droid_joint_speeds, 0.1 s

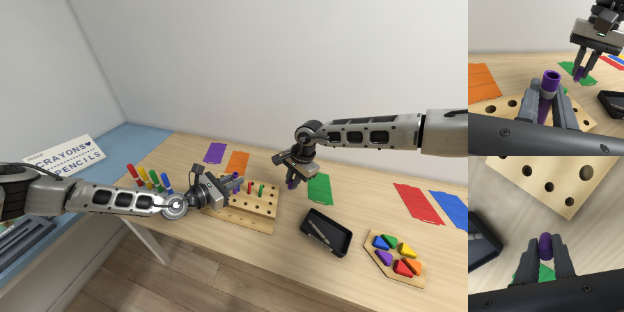R joints 97 30 -120 83 -80 65 -74, 504 -169 80, 0 0 -100, 83 55 0, 17. L joints 68 45 -111 112 -56 -32 -55, 466 23 128, 66 -73 -16, -74 -67 1, 17. Torso joints 432. Base. Head 5 40. Camera 125 7 514, 76 6 -65, 8 -100 0

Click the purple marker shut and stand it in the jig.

[0.20, -0.29, 0.17, 0.14, 0.12, 0.22, 0.39, 1.00, 0.00, 0.00, 0.00, 0.00, -0.01, 0.00, 0.01, 1.00, 0.000, 0.000, 0.000, 0.00, 0.00, 0.00]
